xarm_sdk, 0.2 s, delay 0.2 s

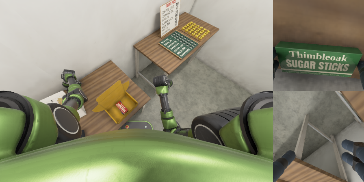R 463 -221 167, 35 0 -94, -1 100 0, 77, tips 0 -47 145, 12 46 147, -12 46 147. L 522 661 19, 18 20 -96, -73 68 0, 126, tips 0 75 146, 12 -74 147, -12 -74 147. Base. Head 0 66. Camera 93 2 879, 41 0 -91, 0 -100 0
right.set_servo_cartesian([463.1, -220.7, 166.8, -179.8, 20.3, -179.2])
right.set_gripper_position(516)
right.move_thumb(0.0, -47.5, 145.4)
right.move_index(11.5, 46.2, 146.7)
right.move_middle(-11.5, 46.1, 146.6)
left.set_servo_cartesian([522.0, 660.7, 19.4, -180.0, 15.5, -132.8])
left.set_gripper_position(850)
left.move_thumb(0.0, 75.3, 145.6)
left.move_index(11.5, -73.8, 146.9)
left.move_middle(-11.5, -74.1, 146.8)
base.move(0.0, 0.0, 0.0)
head.move(0.0, 66.0)

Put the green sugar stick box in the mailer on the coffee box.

right.set_servo_cartesian([462.9, -220.9, 166.8, -179.8, 20.3, -179.2])
right.set_gripper_position(522)
right.move_thumb(0.0, -47.7, 145.4)
right.move_index(11.5, 46.9, 146.6)
right.move_middle(-11.5, 46.9, 146.6)
left.set_servo_cartesian([521.9, 660.6, 19.5, -180.0, 15.5, -132.8])
left.set_gripper_position(822)
left.move_thumb(0.0, 69.9, 145.7)
left.move_index(11.5, -67.9, 147.2)
left.move_middle(-11.5, -68.7, 147.0)
